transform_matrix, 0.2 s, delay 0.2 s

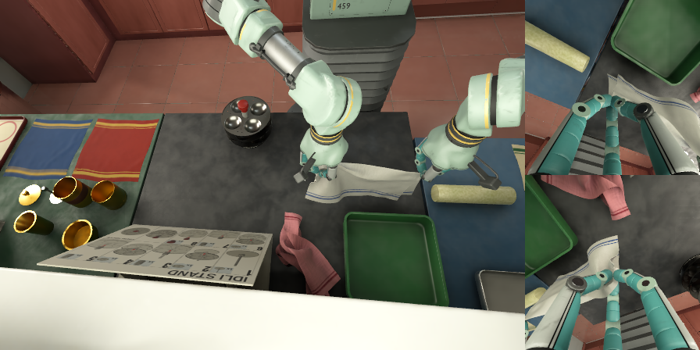R 591 -104 164, 0 0 -100, -87 -50 0, 2, tips 0 -8 147, 7 6 148, -8 6 147. L 592 131 165, 0 0 -100, 87 -50 0, 0, tips 0 4 147, 7 -4 149, -9 -6 148. Base. Camera 894 -147 751, -43 -14 -89, -9 99 -12
right matrix: 0.497 -0.868 0.002 0.591 -0.868 -0.497 0.004 -0.104 -0.002 -0.004 -1.000 0.164; gripper: 0.002; thumb: 0.000 -0.008 0.147; index: 0.007 0.006 0.148; middle: -0.008 0.006 0.147
left matrix: 0.499 0.866 0.002 0.592 0.866 -0.499 -0.005 0.131 -0.003 0.004 -1.000 0.165; gripper: 0.000; thumb: 0.000 0.004 0.147; index: 0.007 -0.004 0.149; middle: -0.009 -0.006 0.148
base: 0.000 0.000 0.000

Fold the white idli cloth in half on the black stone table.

right matrix: 0.505 -0.859 0.079 0.534 -0.863 -0.504 0.037 -0.109 0.008 -0.087 -0.996 0.117; gripper: 0.000; thumb: 0.000 0.004 0.141; index: -0.008 -0.004 0.138; middle: 0.005 -0.003 0.138
left matrix: 0.496 0.865 0.079 0.533 0.868 -0.495 -0.035 0.133 0.009 0.086 -0.996 0.119; gripper: 0.002; thumb: 0.000 -0.008 0.141; index: -0.010 0.006 0.138; middle: 0.006 0.003 0.139
